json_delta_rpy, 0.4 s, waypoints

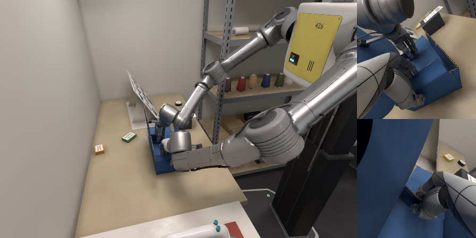R 699 -168 37, 15 12 -98, 16 -98 -10, 0, tips 18 45 133, 26 62 138, 6 57 134, -12 51 130. L 638 30 70, 13 -9 -99, -27 95 -12, 53, tips 15 -26 133, 24 -95 134, 5 -94 133, -11 -86 131. Base. Camera 643 725 700, -6 -86 -51, -100 7 0

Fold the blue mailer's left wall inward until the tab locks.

{"right": {"position": {"x": 3.1, "y": 1.5, "z": -2.4}, "rotation": {"roll": 0.0, "pitch": 0.1, "yaw": 0.0}, "thumb": {"thumb_x": 4.4, "thumb_y": 19.5, "thumb_z": -8.5}, "index": {"index_x": -4.0, "index_y": -19.4, "index_z": -7.2}, "middle": {"middle_x": 0.2, "middle_y": -3.8, "middle_z": -1.8}, "ring": {"ring_x": 0.2, "ring_y": -2.0, "ring_z": -0.9}}, "left": {"position": {"x": 2.4, "y": 0.1, "z": -2.6}, "rotation": {"roll": -0.5, "pitch": 0.4, "yaw": 0.1}, "grip": 0.30, "thumb": {"thumb_x": 0.5, "thumb_y": -15.6, "thumb_z": -3.1}, "index": {"index_x": 0.1, "index_y": 20.4, "index_z": -0.3}, "middle": {"middle_x": 1.3, "middle_y": 12.3, "middle_z": 1.2}, "ring": {"ring_x": 0.0, "ring_y": 4.4, "ring_z": -0.5}}, "base": {"forward": -0.4, "left": 0.0, "turn_left": 0.1}}
